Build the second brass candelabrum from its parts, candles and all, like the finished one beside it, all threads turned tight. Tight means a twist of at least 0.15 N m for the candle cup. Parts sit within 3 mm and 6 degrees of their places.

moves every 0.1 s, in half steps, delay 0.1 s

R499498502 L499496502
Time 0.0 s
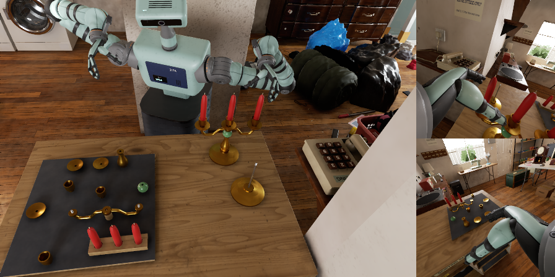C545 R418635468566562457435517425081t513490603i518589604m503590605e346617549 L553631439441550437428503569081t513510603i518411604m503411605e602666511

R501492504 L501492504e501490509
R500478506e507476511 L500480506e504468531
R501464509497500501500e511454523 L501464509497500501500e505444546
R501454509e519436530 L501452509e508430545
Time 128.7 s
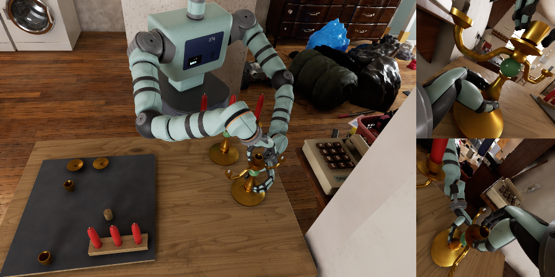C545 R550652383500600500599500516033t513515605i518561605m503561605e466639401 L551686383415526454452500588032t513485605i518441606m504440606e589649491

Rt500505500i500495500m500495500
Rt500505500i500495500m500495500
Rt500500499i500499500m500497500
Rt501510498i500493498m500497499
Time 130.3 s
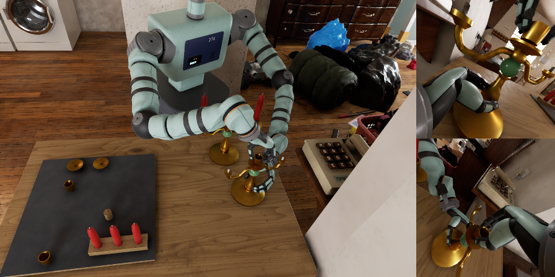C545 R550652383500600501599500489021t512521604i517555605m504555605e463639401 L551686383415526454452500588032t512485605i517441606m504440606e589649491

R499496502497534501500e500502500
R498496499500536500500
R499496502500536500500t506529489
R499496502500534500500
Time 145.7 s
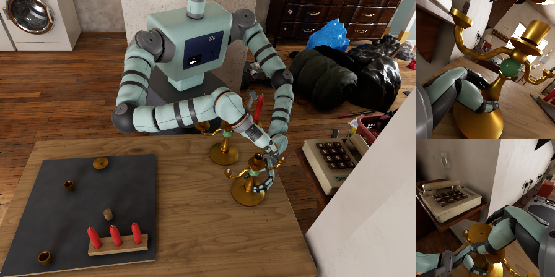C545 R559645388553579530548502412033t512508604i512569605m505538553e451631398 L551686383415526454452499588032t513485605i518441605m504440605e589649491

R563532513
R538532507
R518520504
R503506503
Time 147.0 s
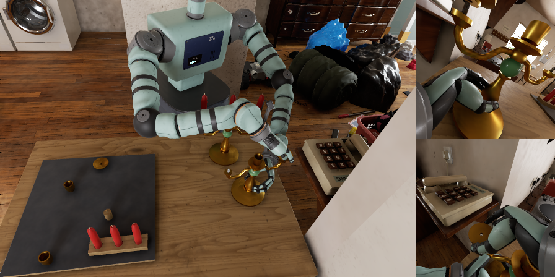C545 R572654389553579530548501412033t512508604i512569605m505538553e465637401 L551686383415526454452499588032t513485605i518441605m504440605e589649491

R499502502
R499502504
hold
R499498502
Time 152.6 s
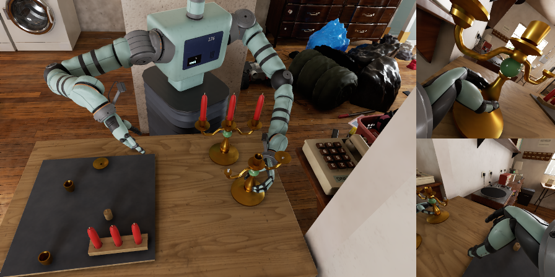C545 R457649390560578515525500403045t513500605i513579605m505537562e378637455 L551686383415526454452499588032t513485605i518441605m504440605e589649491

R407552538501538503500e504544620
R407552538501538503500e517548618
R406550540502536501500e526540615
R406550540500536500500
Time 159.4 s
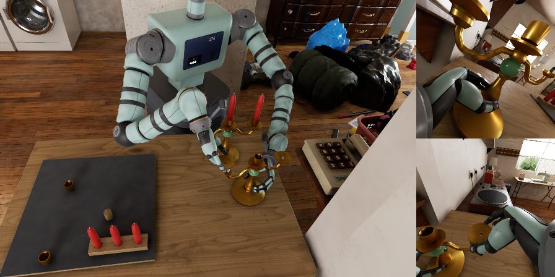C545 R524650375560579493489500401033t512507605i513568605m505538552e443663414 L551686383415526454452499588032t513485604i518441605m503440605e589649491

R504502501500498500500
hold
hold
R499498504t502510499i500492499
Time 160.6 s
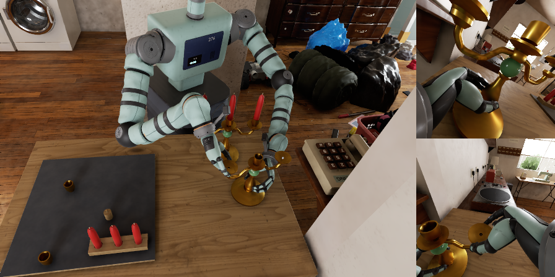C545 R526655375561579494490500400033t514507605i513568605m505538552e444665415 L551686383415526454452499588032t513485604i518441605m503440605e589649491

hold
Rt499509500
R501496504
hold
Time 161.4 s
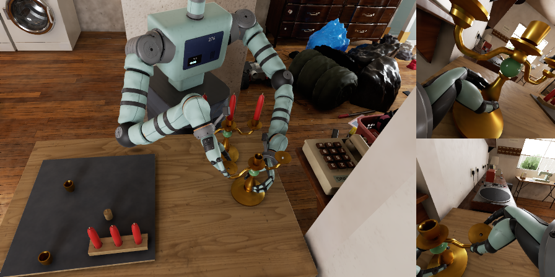C545 R526656375561579494490500400033t513507605i513568605m505538552e443666415 L551686383415526454452499588032t513485604i518441605m503440605e589649491

R501504504
R499506504
R499506502
hold
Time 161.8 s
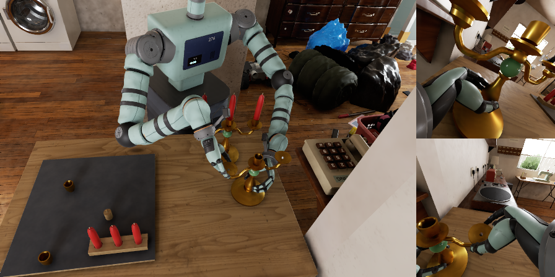C545 R526658375561579494490500400033t513507605i513568605m505538552e443666416 L551686383415526454452499588032t513485604i518441605m503440605e589649491

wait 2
Rt500505500i501496500
Rt500499500i500499500
Ri500501500
Rt500498500i500502500
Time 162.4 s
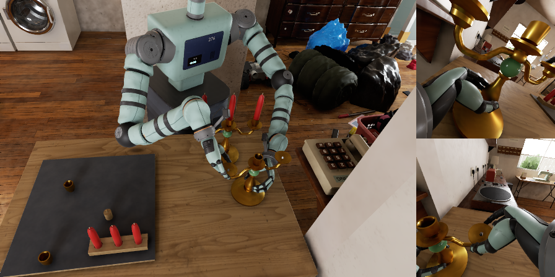C545 R526658375561579494490500400034t513507605i513569605m505538552e443666416 L551686383415526454452499588032t513485604i518441605m503440605e589649491

Rt500498500i500502500
Rt500497500i500503500
Rt500494500i500508500m500499504
Rt500496500m500500505
Rm500500506
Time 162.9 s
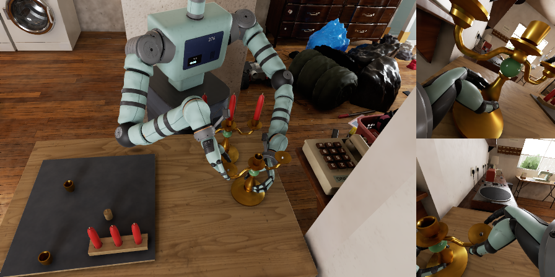C545 R526658375561579494490500400040t513503605i513573605m505537553e443666416 L551686383415526454452499588032t513485604i518441605m503440605e589649491

Rm500500505
Rm500500504
Rm500499504
hold
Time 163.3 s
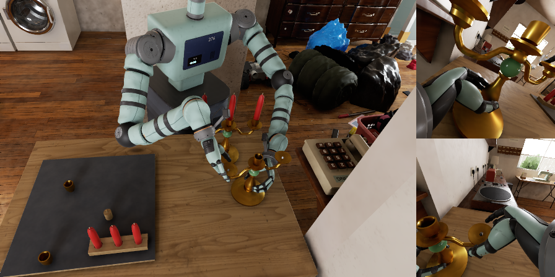C545 R526658375561579494490500400045t513500605i513578605m505537560e443666416 L551686383415526454452499588032t513485604i518441605m503440605e589649491

hold
R484478505
R464460507500502500500
R436466508502504505500
R413482506503508510500
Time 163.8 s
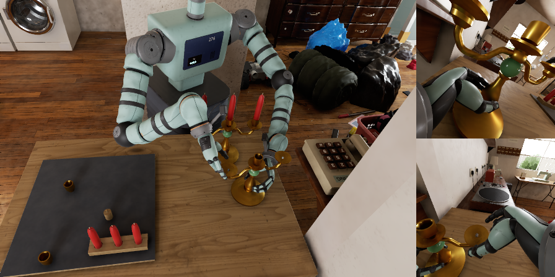C545 R523654375561579494489500401045t513500605i513578605m505536562e441665416 L551686383415526454452499588032t513485604i518441605m503440605e589649491

R403496505504510514500
R401506504505512516500
R399510504507512517500
R399510504507512515500
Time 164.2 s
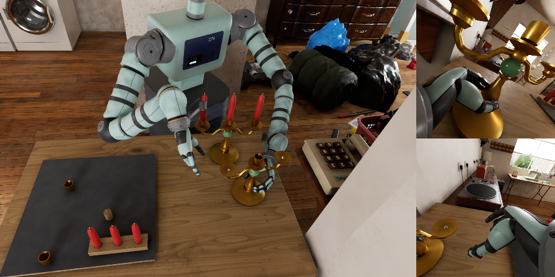C545 R502653376553584492482502402045t513500605i513578605m505536562e427663418 L551686383415526454452499588032t513485604i518441605m503440605e589649491

R399510504506512515500
R399512504505512516500e433486534
R399512504507512517500e440488539
R399510504507512517500e446490541
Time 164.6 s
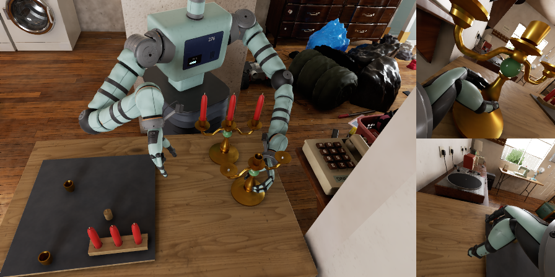C545 R480656376543590492474504404045t513500605i513578605m505536562e410659425 L551686383415526454452499588032t513485604i518441605m503440605e589649491

R399510504504512518500e449492544
R399512504505512516500e455496546
R399512504507512517500e461498546
R399512504507512517500e467500546
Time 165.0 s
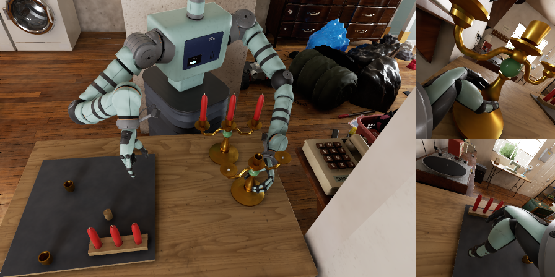C545 R457659376531595493465504406045t513500605i513578605m505536562e399658435 L551686383415526454452499588032t513485604i518441605m503440605e589649491

R399512504505514516500e472502545
R398512503505514516500e477504543
R398512503507512517500e482506540
R399512504507512517500e487506538
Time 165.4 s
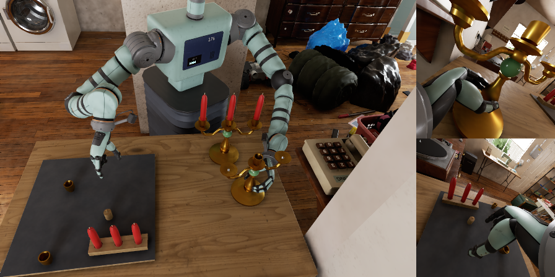C545 R435663376520598495456504410045t513500605i513578605m505536562e393659445 L551686383415526454452499588032t513485604i518441605m503440605e589649491

R399512504505512516500e490508535
R399514504504512518500e492508531
R402522503505512516500e497510528
R413528502504512514500e499512527
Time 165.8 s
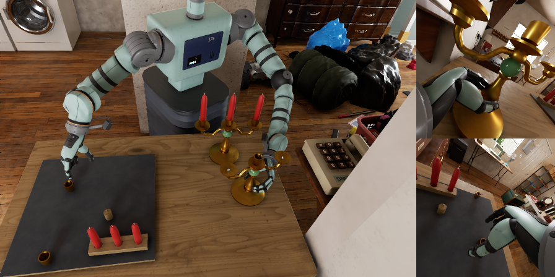C545 R413666376508600498448502414045t513500605i513578605m505536562e390660453 L551686383415526454452499588032t513485604i518441605m503440605e589649491

R444536504503508510500e505516523
R475538504502504507500e509520516
R492522504
hold
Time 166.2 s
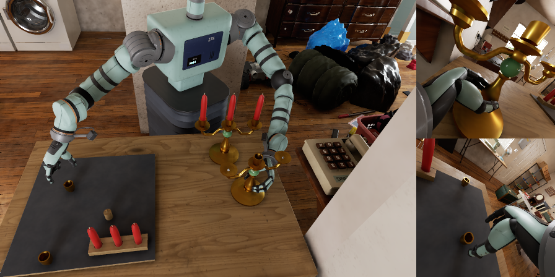C545 R400674376501600500444501417045t513500605i513578605m505536562e391664458 L551686383415526454452499588032t513485604i518441605m503440605e589649491

R501498503
hold
R499500502t500501499i500496500
R500516500t500507499i500491500
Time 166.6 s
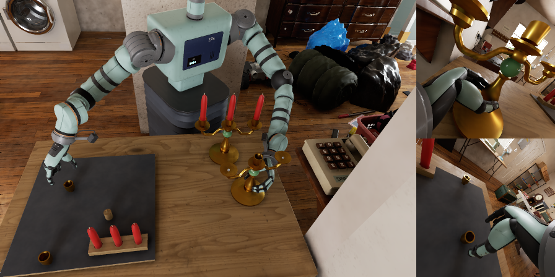C545 R400675376500600500443500418045t513500605i513578605m505536562e391664459 L551686383415526454452499588032t513485604i518441605m503440605e589649491

R503534499498498499500t500510500i500488500
R502544501t500511500i500494500
R501544503t500504500i500495500
R501534503t500502500i500498500
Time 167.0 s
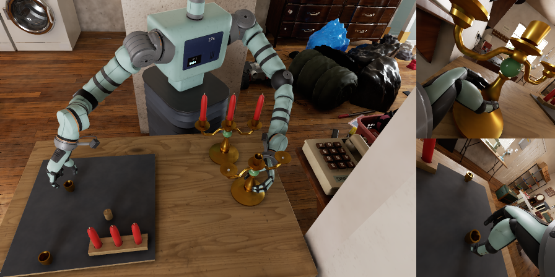C545 R400682376500600499444500417031t513509604i513568605m505536562e393667461 L551686383415526454452499588032t513485604i518441605m503440605e589649491

R499524502t500499500
R501512503t500504500i500494500m500500499
Rt500501500i499500500m500501500
Rt500503500i500498500 Lt502479496i498512497m501507498
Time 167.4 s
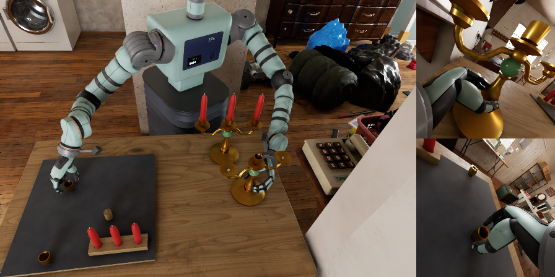C545 R400688375500600500444500417028t513511604i513565605m505536562e394669463 L551686383415526454452499588032t513485604i518441605m503440605e589649491

Rt500501500i500503500
Rt500502500i500497500
Rt500505500i500495500
Ri500495500
Rt500505500i500495500
Rt500504500i500495500
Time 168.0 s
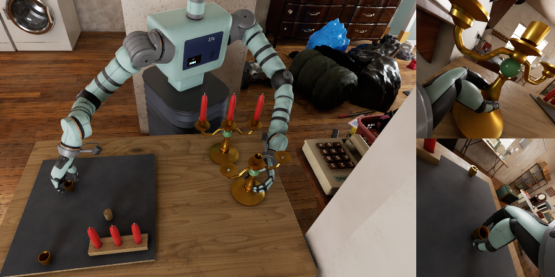C545 R400688375500600499444500417021t513516604i513561605m505537562e394669463 L551686383415526454452500588032t513485605i517441605m504440605e589649491

Rt500504500i500495500
Rt500504500i500495500
Rt500501500i500498500
Rt500505499i501495499m500500499
Rt500509498i501491497m500500497
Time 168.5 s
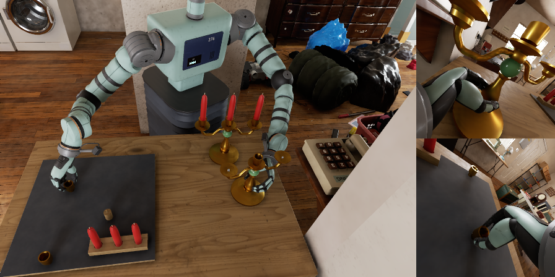C545 R400688375500600499444500417015t513519605i513557606m505537562e394669463 L551686383415526454452500588032t513485605i517441605m504440605e589649491

hold
Rt501511498i501490498m500500497
Rm500500497
hold
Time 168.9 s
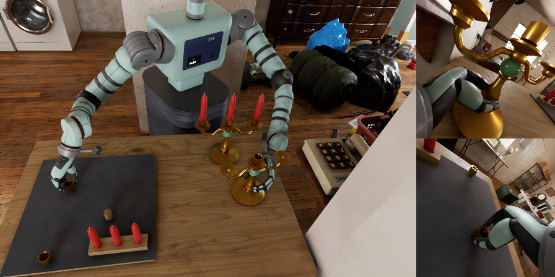C545 R400688375500600499444500417014t513520605i513556605m505537559e394669463 L551686383415526454452500588032t513485605i517441605m504440605e589649491

Rm500500497
R499494502
R499476502
R503452503m500500498
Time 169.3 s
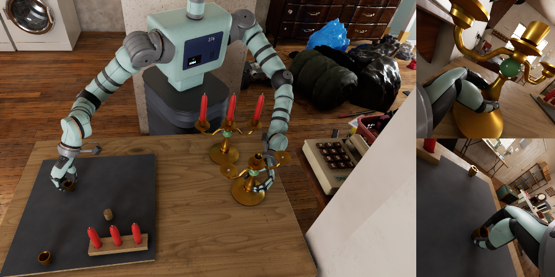C545 R400688375500600499444500417014t513520605i513556606m505537556e394669463 L551686383415526454452500588032t513485605i517441605m504440605e589649491

R518430504500494500500
R535414503500486500500
R557414507500480500500m500501498
R571418507500474500500
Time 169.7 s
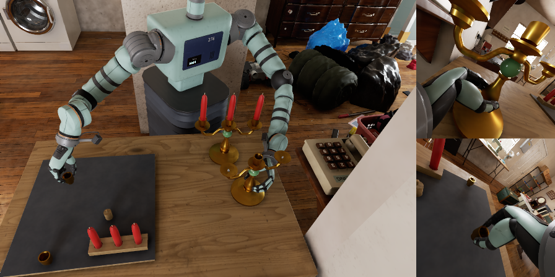C545 R404675376500600499448500414014t513520605i513556606m505537554e392665458 L551686383415526454452500588032t513485605i517441605m504440605e589649491

R578420507502472501500
R580422508502472501500
R580422508501470498500
R579422510501470498500e490428448
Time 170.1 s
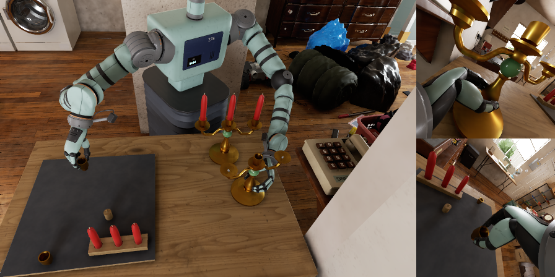C545 R420658377499600500466499406014t513520605i513556606m505538553e387653448 L551686383415526454452500588032t513485605i517441605m504440605e589649491

R579422510501472498500e497426446 Lt501479495i500512497
R580422508501472498500e504422444
R584426508501470498500 Lt500482496i500510498m500507498
R588430509501468498500 Lt500485497i500508498m500506498
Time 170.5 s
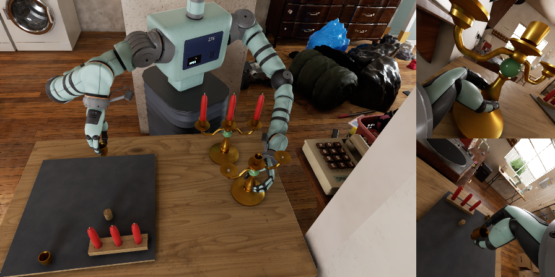C545 R437642378500600500487500401014t513520605i513556606m505538553e386636436 L551686383415526454452500588032t513485605i517441605m504440605e589649491

R592438510501466498500 Lt500484496i500509498
R595446511499464497500e533432454
R600458511499464497500e536438455
R602468510501462498500e539434460 Lt501483496
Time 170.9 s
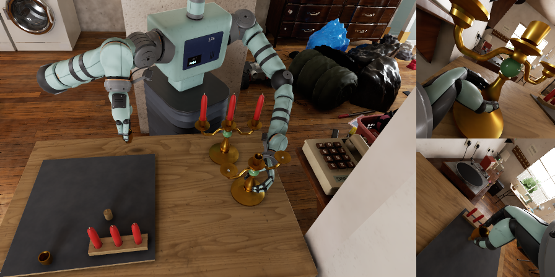C545 R457629380500600500513500401014t513520605i513556606m505538553e391619426 L551686383415526454452499588032t513485605i518441605m504440605e589649491

R598480510501464498500e535430472
R592490510499466496500e535436478 Lt501481496i499511497m501507498
R590500508499466496500e545482460
R597508508499464496500e567540434
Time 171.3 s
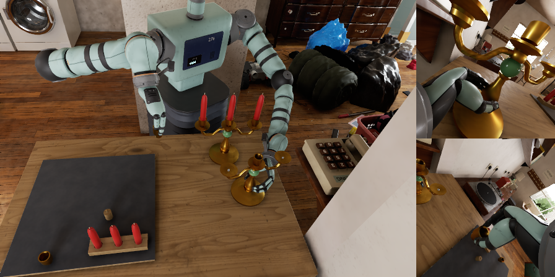C545 R478625382499600501538501407014t513520605i513556606m505538553e399603419 L551686383415526454452499588032t513485604i518441605m504440605e589649491

R605516508501462498500e585566425 Lt501480496i500512497
R608518511501460498500e592568434
R607518513499460497500e596564446 Lt501479495
R606516513499462497500e599558458
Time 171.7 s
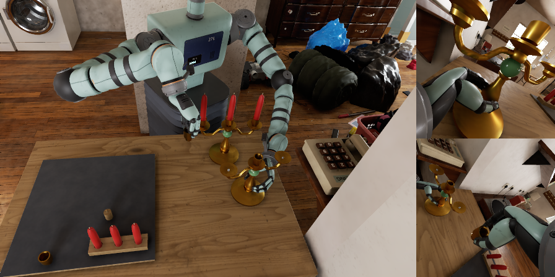C545 R499629383500600501562501421014t513520605i513556606m505538553e416613406 L551686383415526454452499588032t513485605i518441605m504440605e589649491

R606518513499462497500
R604518512499462497500
R604520510501462498500
R606520511499462497500
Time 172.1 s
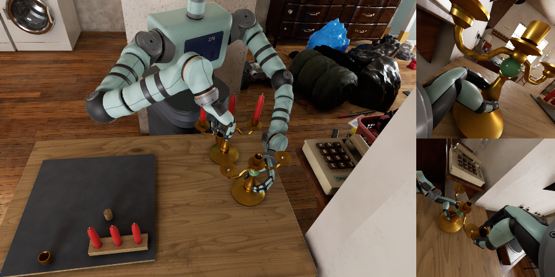C545 R522633385500600501582501442014t513520605i513556606m505538553e437623398 L551686383415526454452499588032t513485604i518441605m504440605e589649491

R606518513499462497500e604538499
R604518512498462499500e606534506
R604520512498462499500
R606518513499464497500
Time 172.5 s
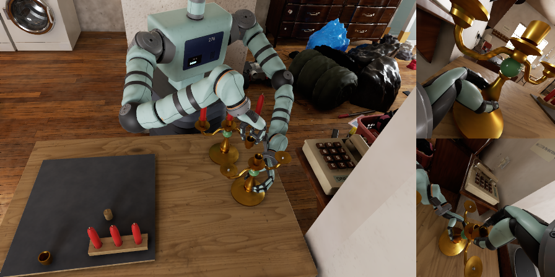C545 R544638387499600501595501468014t513520605i513556606m505538553e459631398 L551686383415526454452499588032t513485604i518441605m504440605e589649491

R602520511499466497500
R595524511499466497500
R575530511499476497500 Lt502479495
R548532508499490497500
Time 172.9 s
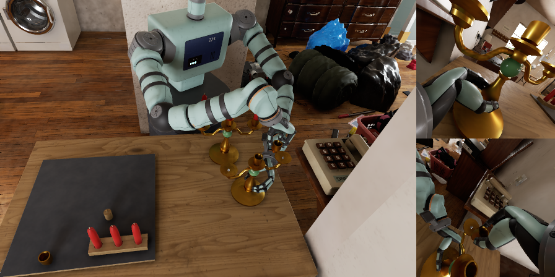C545 R566643389499600502600501494014t513520605i513556606m505538553e479632403 L551686383415526454452499588032t513485604i518441605m504440606e589649491

R523522506
R507508504498498499500
hold
hold
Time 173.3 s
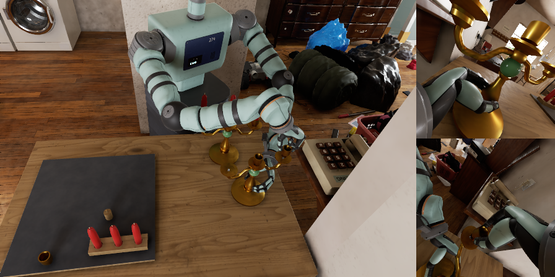C545 R573649390500600502600500499014t513520605i513556606m505538553e485633406 L551686383415526454452499588032t513485604i518441605m504440606e589649491

hold
R499500504499502497500
R498502506495502496500
R498502506
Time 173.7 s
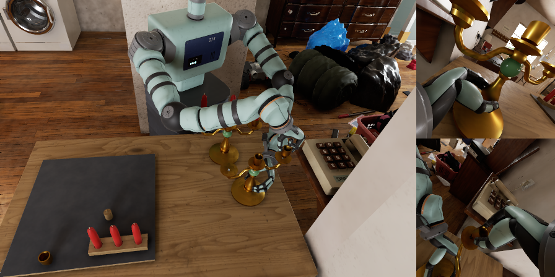C545 R573649390501600500600499498014t513520605i513556606m505538553e485634406 L551686383415526454452499588032t513485604i518441605m504440606e589649491

R499502504
R499502502
R499504502
R499504504
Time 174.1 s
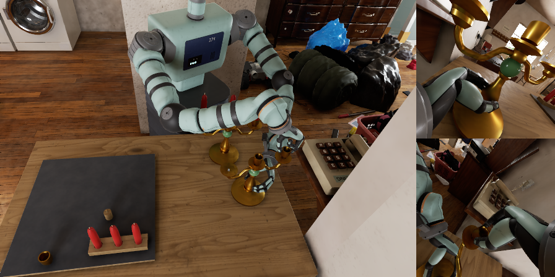C545 R573650390502600499600498498014t513520605i513556606m505538553e484635406 L551686383415526454452499588032t513485604i518441605m504440606e589649491

R499502504
Lt503479495
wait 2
Rt501506499i501494499m500500501
Rt500497500i500503500m500500502
Rt499495500i500505500
Rt495497500i505504500m500500502
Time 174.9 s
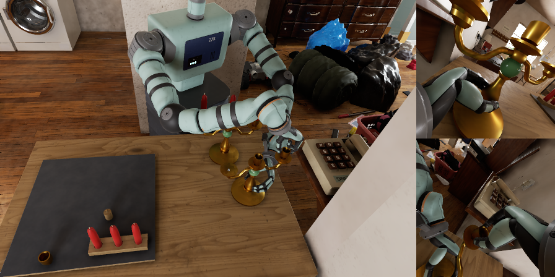C545 R573651390502600499600498498015t513519605i513556606m505538553e484636406 L551686383415526454452499588032t514485604i518441605m504440606e589649491

Rt489500500i511500500m500500502
Rt485505500i515495500
Rt487507500i512493500m500500502
R497498501t494509500i505492500
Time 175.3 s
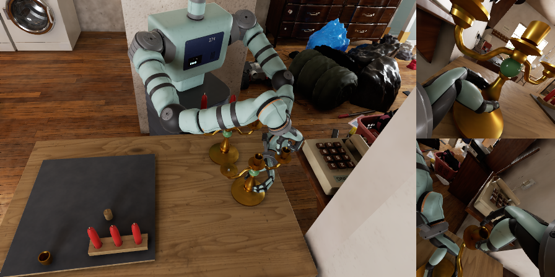C545 R573651390502600499600498498019t503517605i523559606m505538556e484636406 L551686383415526454452499588032t514485605i518441605m504440606e589649491

Rt502510500i498491499
Rt507511500i494489498
R499496504t509507500m500500501
Ri495494498
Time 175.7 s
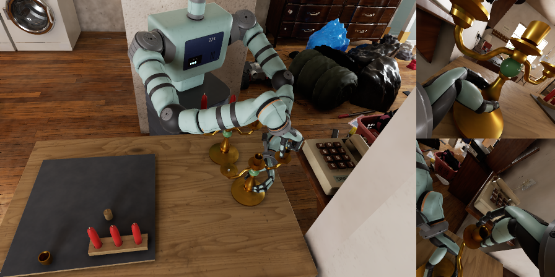C545 R573652390502600499600498498006t498525605i527550606m505538557e483636406 L551686383415526454452499588032t514485605i518441605m504440606e589649491

Rt509505500i495494498
Rt509505499i493495497
Rt511505498i493495497
Rt511506498i492495497
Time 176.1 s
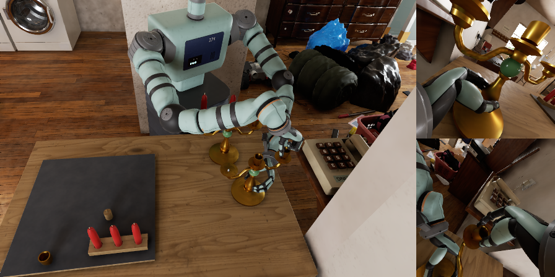C545 R573652390502600499600498498009t501524605i524552606m505538558e483636406 L551686383415526454452499588032t514485605i518441605m504440606e589649491

Rt511507498i493494498
Rt510509498i494493498
Rt509509498
Rt505500500i497500500
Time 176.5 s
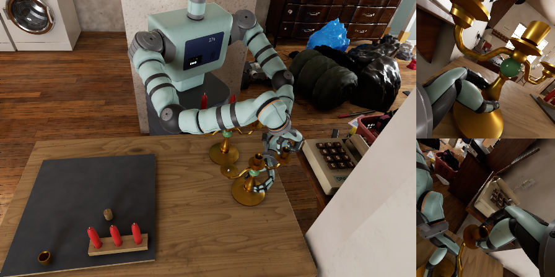C545 R573652390502600499600498498014t510520605i515556606m505538558e483636406 L551686383415526454452499588032t514485605i518441605m504440606e589649491

Rt503497500i498503500
Rt502496500i499505500
Rt498497500i501504500
Rt491499500i508501500
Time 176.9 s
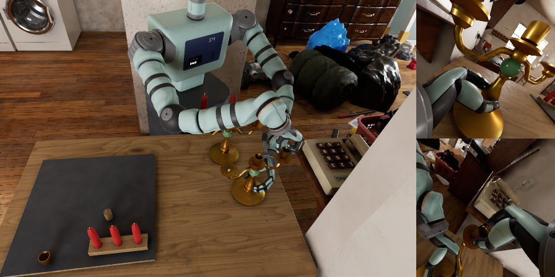C545 R573651390502600499600498498018t514517605i512558606m505538558e483636406 L551686383415526454452499588032t514485605i518441605m504440606e589650491

Rt485504500i514496500
Rt484507500i515493500
Rt490509499i509492499
Rt499510500i502491499
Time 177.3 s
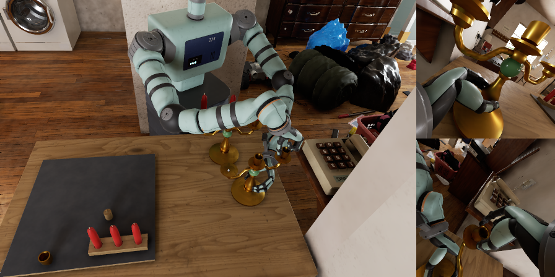C545 R573651390502600499600498498017t501518605i525557606m505538558e483636406 L551686383415526454452499588032t514485605i518441605m504440606e589649491

Rt506511500i496490498
Rt508510500i494490498
Rt508506500i494494499
Rt508505499i494494498
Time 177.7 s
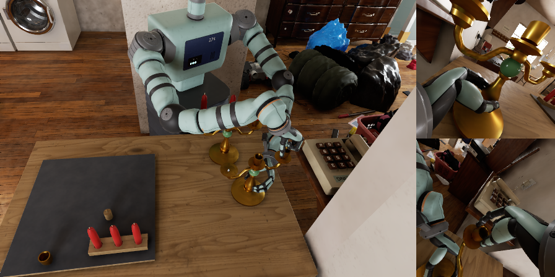C545 R572651390502600499600498498006t499526605i527550606m505538558e483636406 L551686383415526454452499588032t514485605i518441605m504440606e589649491

Rt510505499i494495497
Rt511505499i494495497 Lt501480495m500508497
Rt511506499i493495498
Rt511507498i493494498
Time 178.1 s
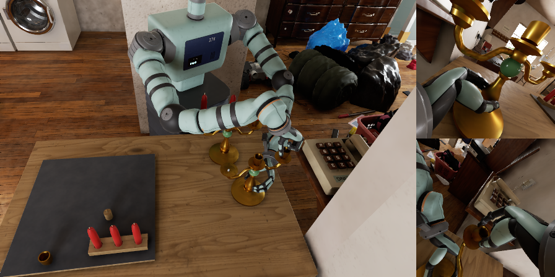C545 R573652390502600499600498498010t502523605i523552606m505538558e483636406 L551686383415526454452499588032t514485605i518441605m504440605e589649491

Rt511508498i493493498
Rt510509498i495492498
hold
Rt503499500i498502500
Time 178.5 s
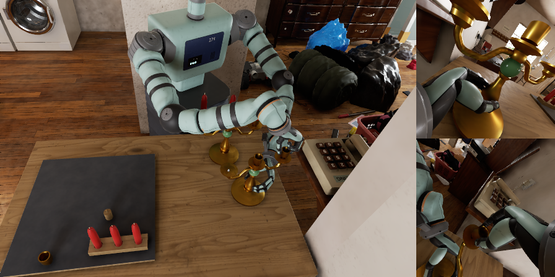C545 R573652390502600499600498498015t511520605i514555606m505538558e483636406 L551686383415526454452499588032t514485604i518441605m504440605e589649491

Rt502496500i499505500
Rt500496500
Rt494498500i505503500
Rt487502500i512498500
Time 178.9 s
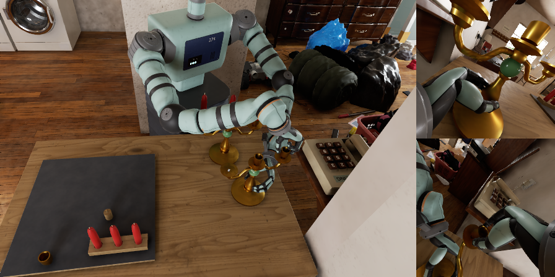C545 R573651390502600499600498498019t514517605i512559606m505538558e483636406 L551686383415526454452499588032t514485604i518441605m504440605e589650491

Rt483506500i515494500
Rt487508499i511492499
Rt495509499i504492499
Rt504510500i498491499
